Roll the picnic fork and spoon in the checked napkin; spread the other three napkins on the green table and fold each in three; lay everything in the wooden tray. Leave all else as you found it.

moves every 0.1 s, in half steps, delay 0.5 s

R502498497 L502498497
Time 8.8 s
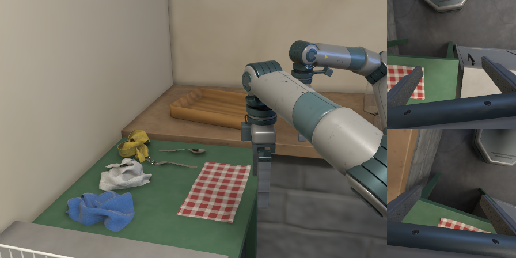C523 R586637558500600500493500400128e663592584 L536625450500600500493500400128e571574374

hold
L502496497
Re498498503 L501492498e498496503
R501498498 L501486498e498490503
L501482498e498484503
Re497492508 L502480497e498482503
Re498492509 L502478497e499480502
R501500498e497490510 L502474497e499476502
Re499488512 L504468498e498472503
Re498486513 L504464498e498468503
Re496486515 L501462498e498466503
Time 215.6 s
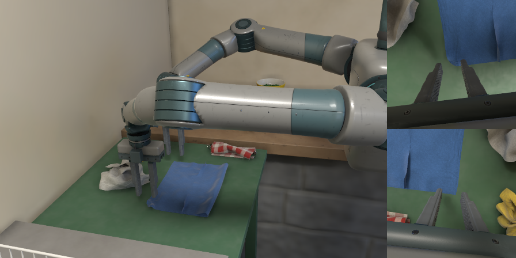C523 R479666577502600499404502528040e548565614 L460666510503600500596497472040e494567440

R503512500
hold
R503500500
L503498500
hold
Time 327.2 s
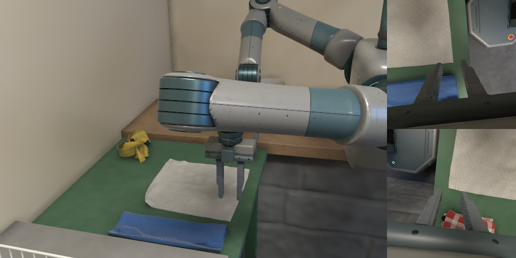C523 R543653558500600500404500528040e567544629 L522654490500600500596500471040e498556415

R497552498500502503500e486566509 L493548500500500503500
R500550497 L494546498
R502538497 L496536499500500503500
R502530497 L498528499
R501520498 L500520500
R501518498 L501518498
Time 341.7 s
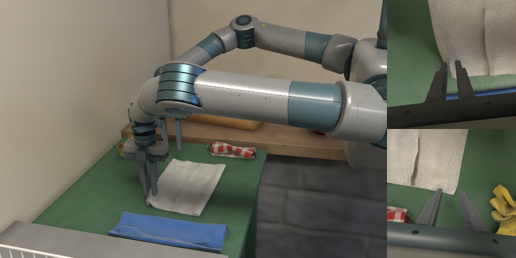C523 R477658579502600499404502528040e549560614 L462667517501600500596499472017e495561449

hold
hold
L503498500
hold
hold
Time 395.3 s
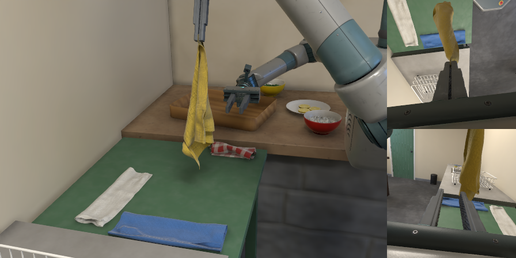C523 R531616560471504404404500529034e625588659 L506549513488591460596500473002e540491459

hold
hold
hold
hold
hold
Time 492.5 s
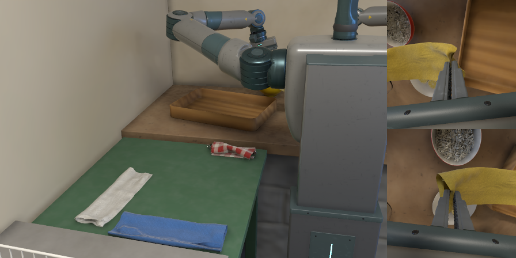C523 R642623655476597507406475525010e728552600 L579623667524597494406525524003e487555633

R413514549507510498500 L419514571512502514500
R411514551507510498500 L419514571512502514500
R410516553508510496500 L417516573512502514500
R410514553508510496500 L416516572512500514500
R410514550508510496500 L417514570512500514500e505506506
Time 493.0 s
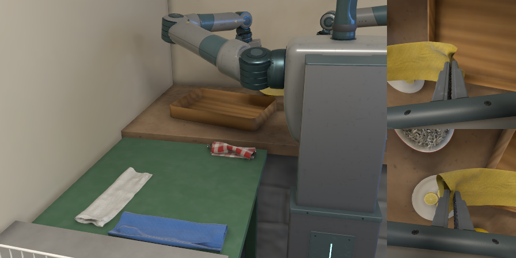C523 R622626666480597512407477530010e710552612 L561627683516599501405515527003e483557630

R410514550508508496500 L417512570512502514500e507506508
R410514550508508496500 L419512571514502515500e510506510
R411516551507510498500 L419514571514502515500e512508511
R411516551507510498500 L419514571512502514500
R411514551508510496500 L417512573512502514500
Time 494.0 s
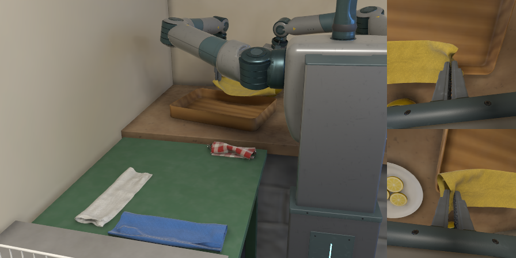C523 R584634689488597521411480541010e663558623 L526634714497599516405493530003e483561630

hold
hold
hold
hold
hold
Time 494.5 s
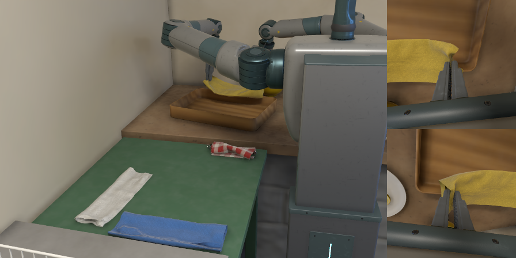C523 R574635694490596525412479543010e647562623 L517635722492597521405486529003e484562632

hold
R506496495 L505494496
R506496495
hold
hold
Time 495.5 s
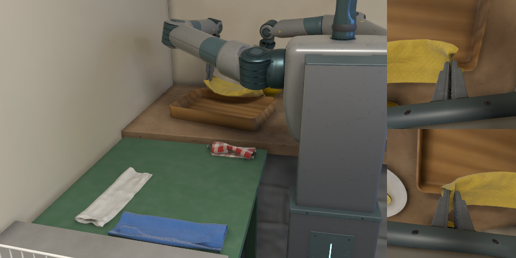C523 R575635694490596525412479543010e647562623 L517635722492597521405486529003e484562632

R479528454496502505500 L480528457494498498500
R475530451496502505500 L477530455494498498500
R475530451495500506500 L478530453493498500500
R475530451495500506500 L477530455493500500500
R479530452495500506500 L478528453493500500500
R479532454496500505500 L480530457493500500500
R487540470 L489540472e494512495
R498550489499500502500 L497550490
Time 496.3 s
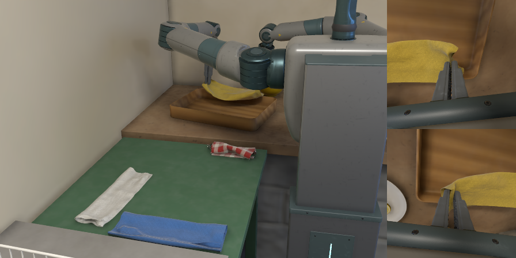C523 R571640688488596523413478545009e649563623 L514640716493598518405488529003e479565628

R508550506499500502500 L508548509
R514542518 L513540520
R518532523 L515530524
R519528524 L516528525
R523530530 L519530532
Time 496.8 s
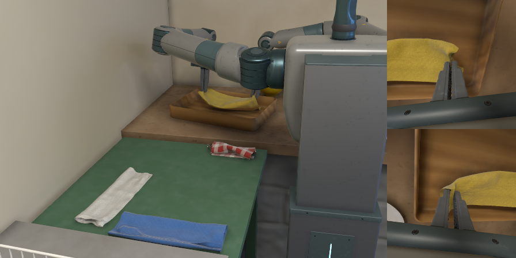C523 R567648679485597521414477545009e650567624 L510648708493599513405490529003e475567625

R526534535 L523532540
R528532539 L524530541
R525524534 L523524535
R516512522 L516514522
hold
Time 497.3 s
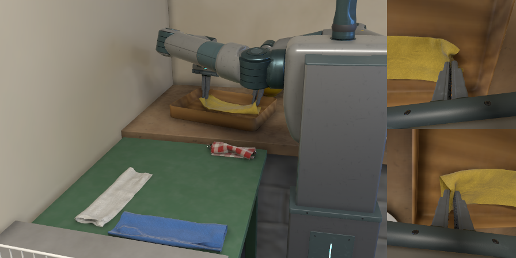C523 R569656683484597520414476546009e650573624 L512656712493599512405490529003e479570629

hold
R501498496
hold
hold
hold
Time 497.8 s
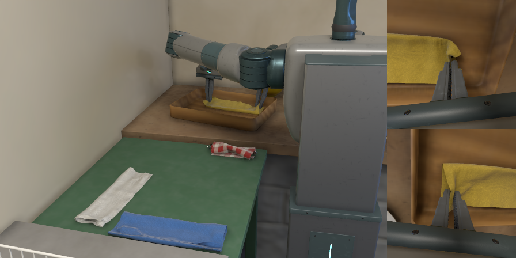C523 R574662691484597520414476546009e650579624 L516662720493599512405490529003e487573635

hold
R502498497500500500514 L500498497500500500519
R504500495 L497498498
R506502495 L496500499
R510502493 L492500501502498501500
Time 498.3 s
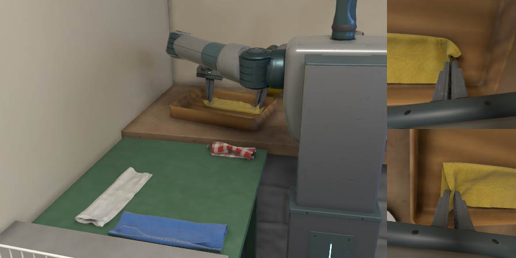C523 R574662691484597520414476545009e649579624 L516662721493599513405490529003e488574636

R518500489500502497500 L485500506502494501500
R525498484498502493500 L476498512500488500500
R532494481496502489500 L468494516500484500500
R531490478492502487500 L467490517500484500500
R523474482 L474474511500488500500
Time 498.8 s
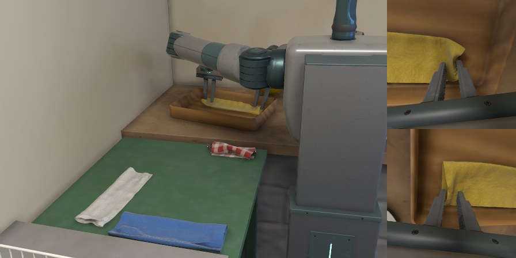C523 R574663691484597520414476545023e650579624 L516663721493599513405490529022e488574636

R511456486 L486456502
R501444488e490464500 L495442494
R497438488 L501434486
R498430479 L504430475501500498500
R500424470 L507422465500500497500
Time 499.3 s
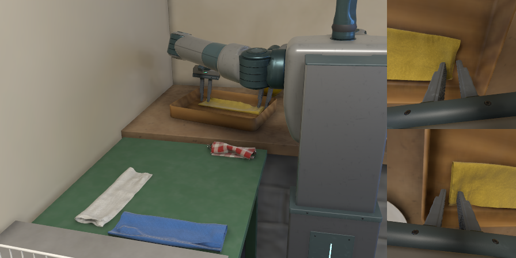C523 R579662688490598518414483547023e652577624 L510662724492599512403490521022e489575637

R502418461500498503500 L510418457499500494500e470460473
R500420460 L512420454e474464475
R503442470 L509442464
hold
L500490493498500499500
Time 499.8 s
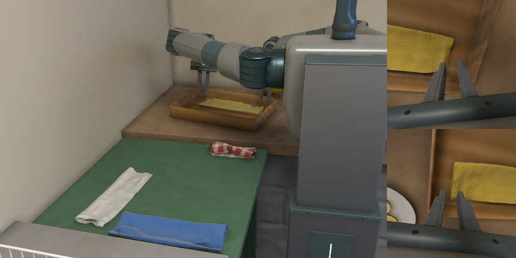C523 R579651686491598517413484548023e653567624 L509651722492599512402490519022e485569633

L501498498
L501498498
hold
R513496492500496500520 L514496481498500499522
R534496488497488498500 L535496454497498498500
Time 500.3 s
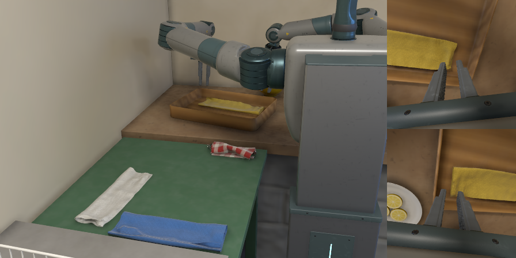C523 R579638680490598517413483547023e658559623 L510638716495599512402492519022e480563629

R552498484494480495500 L556496429494496495500
R563498480492476494500 L569496415492496494500
R564498478489474494500 L572496411492496494500
R564498478489474494500 L573498410490496493500
R564498478489474494500 L572498411490496493500e492496491
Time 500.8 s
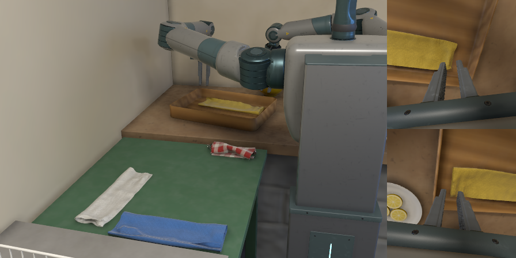C523 R579639680490598517413483546034e658559623 L511639716495599511402493519033e480563629

R566498479490474493500 L570498410490496493500e493494492
R566498479490474493500 L570498410490494493500
R566498479490474493500 L573496410490494493500
R553498483491480496500 L561496426492496494500
R536498489495488496500 L538496453
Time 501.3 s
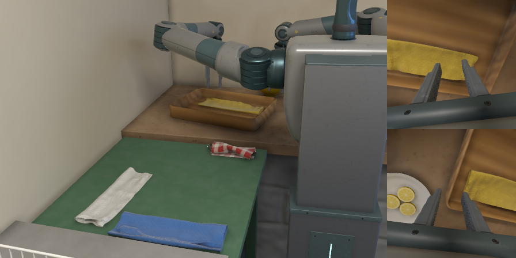C523 R592639676492599509405489531043e670560623 L525638698499600506401498516044e475563625

hold
L503498492
hold
R501498496500500500500
hold
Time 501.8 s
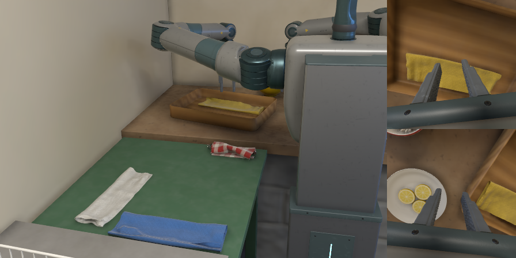C523 R604639673495600502401495515043e677560623 L538638682503600501401503513044e474562623

R502498497 B500500504
B500500511
B500500519
B500500527
B500500535
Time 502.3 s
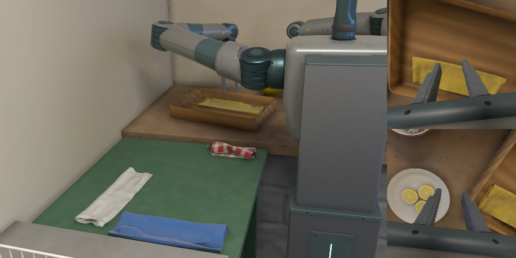C523 R606639673496600501401496513043e678560623 L540638680504600500401504513044e474562623

B500500543
B500500550
B500500556
B500500562
B500500567
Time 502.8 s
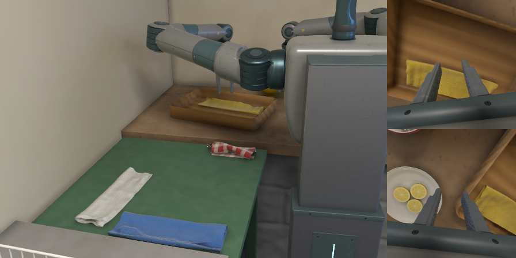C523 R596639673496600500400496507043e669560628 L530638676504600500400504507044e466562613

B500500573
B500500577
B500500580
B500500583
B500500585
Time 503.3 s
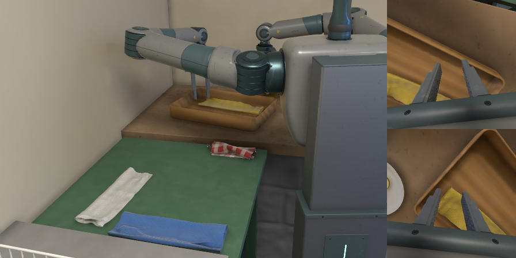C523 R565639669496600499401496487043e644560640 L499638658504600501401504487044e449562582

B500500587
B500500587
B500500586
B500500585
B500500583
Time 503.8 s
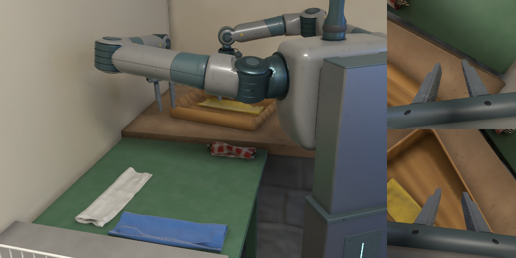C523 R527639654496600498408496462043e614560646 L466638627504600502408504462044e437562545

B500500581
B500500577
B500501573
B500500568
B500500563
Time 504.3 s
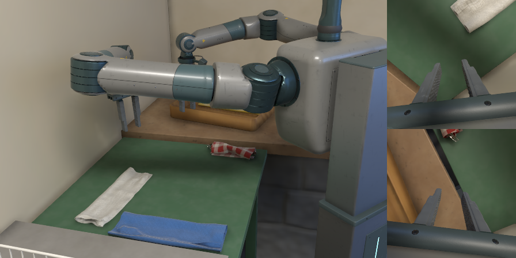C523 R485639620497600497426496433043e565560642 L436638574503600503426504433044e438562483

B500500557
B500500551
B500500544
B500500536
B500500528
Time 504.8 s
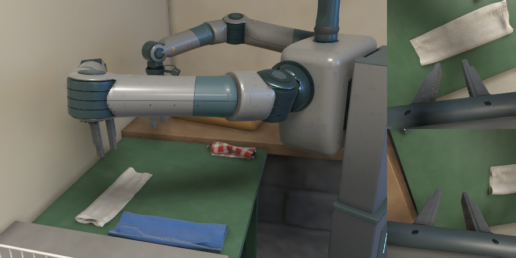C523 R461639585498600497447496416043e534560628 L427638528502600504446504416044e452562441

B500500520
B500500512
hold
hold
hold
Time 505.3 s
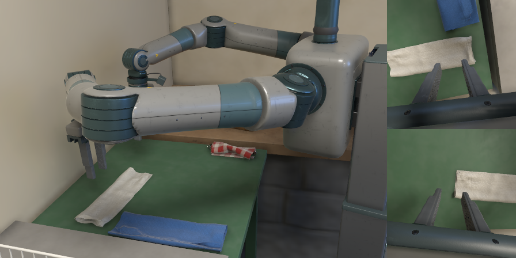C523 R451639561499600496461496408043e518560616 L427638499501600504461504408044e465562420

hold
L503498500
hold
hold
hold
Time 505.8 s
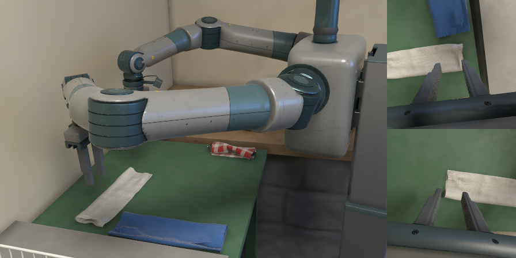C523 R450639557499600496464496407043e516560615 L428638494501600504464504407044e467562417

R502528501 L496528499
R497560500500498500500 L487560498
R494586501 L479586494500498500500
R492592501 L476592495
R493592502499498502500 L476592495
R496586502 L481586496e486530522
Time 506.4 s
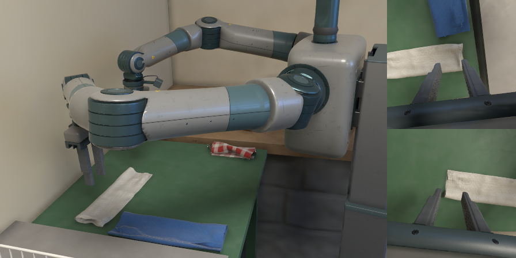C523 R450639557499600496464496407043e516560615 L427639494501600504464504407044e467563417

R499560502 L488560496e490520517
Le493508512
hold
hold
hold
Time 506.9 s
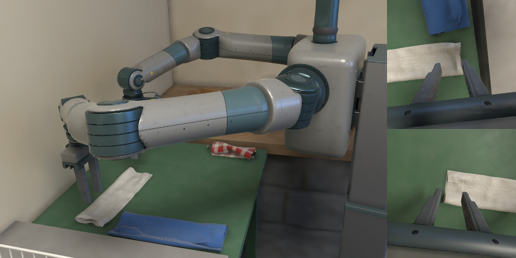C523 R448654557499600496465496406043e514570613 L423654493502600504464504407044e465569419

hold
hold
hold
R503498500 L503498500
R501498498
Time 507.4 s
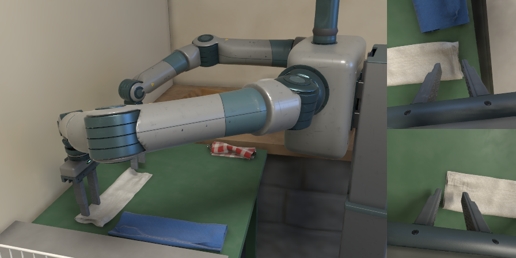C523 R448662557498600496465495406043e514575613 L421662493501600504465504407044e464571420

hold
L503498500
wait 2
R504520501 L502520501
R506542502 L502540501
R506554502 L504554501
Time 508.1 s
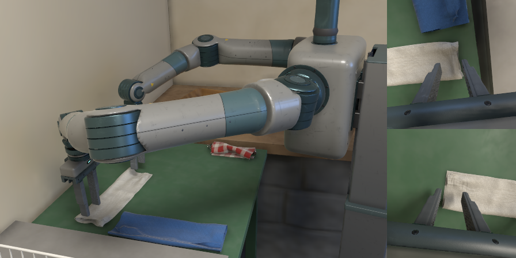C523 R447662557498600496465495406043e513575612 L421662493501600504465504407044e464571420

R503548502 L503546502
R502530501 L504530501
L502512501
hold
hold
hold
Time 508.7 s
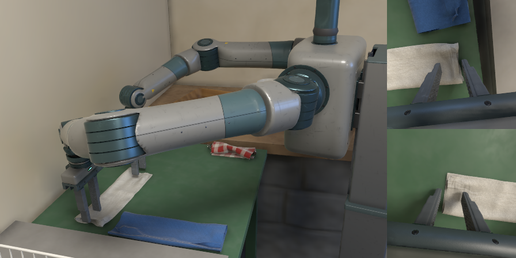C523 R448670557499600496465495406043e513580612 L421670493502600504465504407044e463574421

hold
R502502501 L503502500
L504504501
L504506501
R503504500 L504508501
hold
L503506500
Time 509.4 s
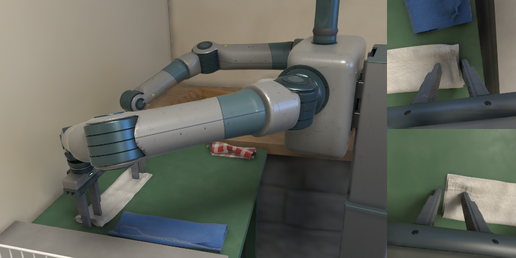C523 R448672557498600496465495406043e513581612 L421672493501600504465504407044e463575422

hold
R503504500500500500500
hold
L504504501
hold
